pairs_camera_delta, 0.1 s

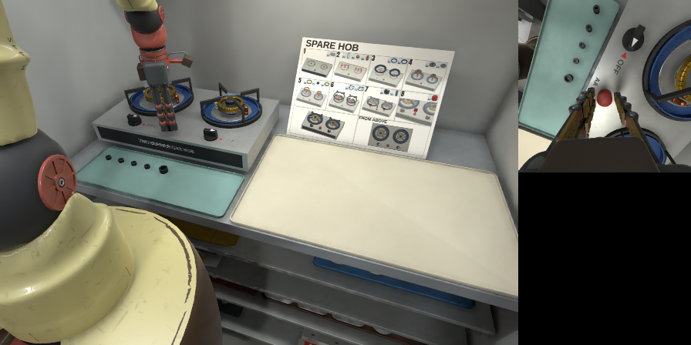R -260 -153 885, 1 76 65, -18 -64 75, 40. Base. Camera 1381, -1 -75 -66

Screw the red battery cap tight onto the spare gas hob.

position x=+0 y=-1 z=+0 rotation rx=-0.3 ry=-16.5 rz=-14.1 grip=-19 | base forward=+0 left=+0 turn_left=+0.0
